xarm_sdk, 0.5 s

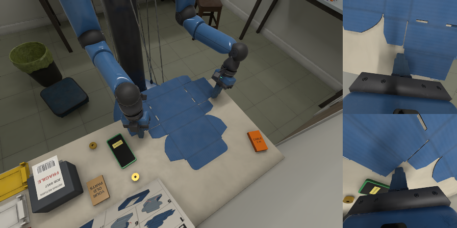R 502 -198 815, 22 0 -97, 55 82 13, 0. L 490 204 817, 14 -31 -94, -99 -1 -14, 0. Base. Camera 773 -260 1453, -40 30 -87, 51 86 6
right.set_servo_cartesian([501.6, -198.3, 815.2, 172.6, 10.6, 144.8])
right.set_gripper_position(0)
left.set_servo_cartesian([489.8, 204.1, 816.6, -171.4, -17.9, -92.1])
left.set_gripper_position(0)
base.move(0.0, 0.0, 0.0)

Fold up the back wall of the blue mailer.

right.set_servo_cartesian([492.7, -182.3, 848.1, 173.2, 11.6, 147.8])
right.set_gripper_position(362)
left.set_servo_cartesian([508.2, 204.0, 834.3, -171.6, -20.6, -91.3])
left.set_gripper_position(12)
base.move(-0.1, 0.0, 0.0)
